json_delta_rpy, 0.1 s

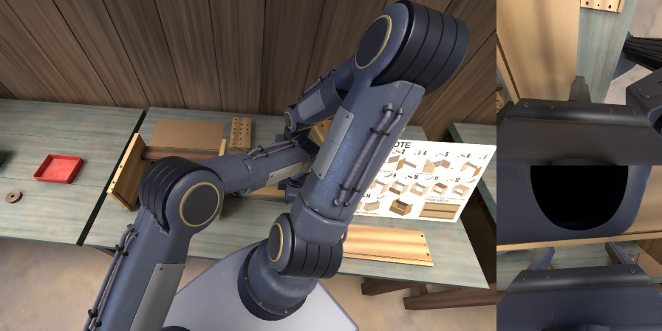R 300 -426 186, 4 -3 -100, 67 74 1, 100. L 202 -338 178, -2 4 -100, -73 68 4, 0. Base. Head -38 56. Camera 29 -48 832, 44 -34 -83, -61 -79 0

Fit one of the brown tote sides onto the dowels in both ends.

{"base": {"forward": -9.7, "left": 16.5, "turn_left": -1.1}}
